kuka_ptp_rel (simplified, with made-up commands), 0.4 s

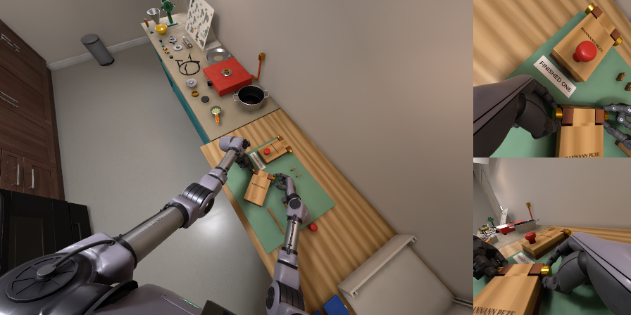R joints 5 -7 79 49 -35 -8, 541 -66 901, 23 74 -63, 97 -16 16, 8, tips 15 30 125, 22 63 126, 5 43 74, -11 40 66, -27 38 59. L joints 35 -7 45 25 -78 39, 544 66 900, -45 -74 -50, -62 -15 77, 8, tips 14 -30 124, 22 -63 125, 5 -44 72, -11 -40 64, -27 -38 58. Torso joints 708. Base. Camera 217 23 1720, 40 17 -90, 38 -92 0

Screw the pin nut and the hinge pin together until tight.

R: PTP_REL {A1 -0.06, A2 0.03, A3 0.07, A4 0.00, A5 -0.02, A6 0.02}
R: GRIP(0.0)
R: SET_thumb({thumb_x 2.8, thumb_y 20.5, thumb_z -10.1})
R: SET_index({index_x -1.1, index_y -19.5, index_z -10.7})
R: SET_middle({middle_x 0.0, middle_y 0.1, middle_z -4.2})
R: SET_ring({ring_x 0.0, ring_y 0.0, ring_z -4.1})
R: SET_little({little_x 0.0, little_y 0.0, little_z -2.3})
L: PTP_REL {A1 -4.24, A2 -0.41, A3 7.14, A4 -0.88, A5 1.46, A6 -1.24}
L: GRIP(0.0)
L: SET_thumb({thumb_x 1.7, thumb_y -5.6, thumb_z -2.2})
L: SET_index({index_x -0.1, index_y 6.4, index_z -3.3})
L: SET_middle({middle_x 0.0, middle_y -0.1, middle_z -2.7})
L: SET_ring({ring_x -0.1, ring_y -0.1, ring_z -3.1})
L: SET_little({little_x -0.1, little_y 0.0, little_z -1.6})
